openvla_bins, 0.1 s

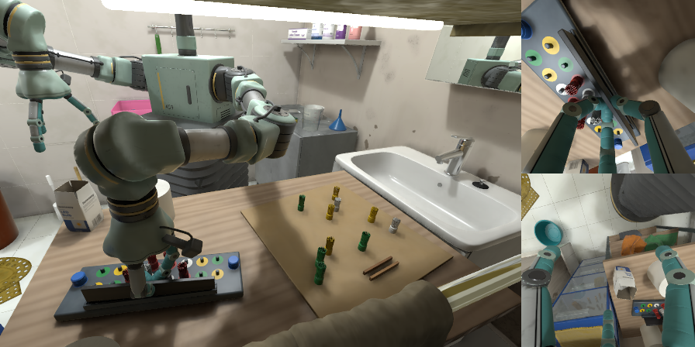R -497 -99 592, -3 88 48, 92 21 -32, 142, tips 0 -82 147, 71 41 147, -71 41 147. L -184 181 397, -8 88 47, 17 48 -86, 3, tips 0 12 146, 6 -5 145, -6 -5 145. Base. Camera 413, 3 -88 -48

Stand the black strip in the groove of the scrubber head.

128 128 128 128 128 128 255 128 128 128 128 128 128 128 128 128 127 131 129 128 129 125 13 128 128 128 128 128 128 128 128 128 128 128 128
